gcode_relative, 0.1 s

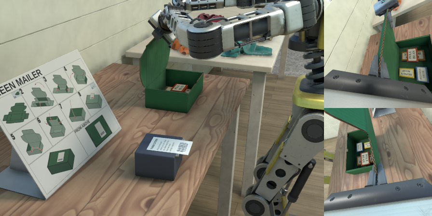R 577 -154 175, -4 71 -71, 100 7 1, 2. L 536 66 264, 54 -67 -51, -72 -5 -70, 2. Base. Camera -26 1405 612, 35 -85 -40, -93 -38 0

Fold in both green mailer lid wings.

T1 G91 G1 X0.0 Y0.0 Z0.0 A0.0 B0.0 C0.0 S0.0
T2 G91 G1 X-1.6 Y-0.1 Z-1.7 A0.3 B-3.9 C0.0 S0.0
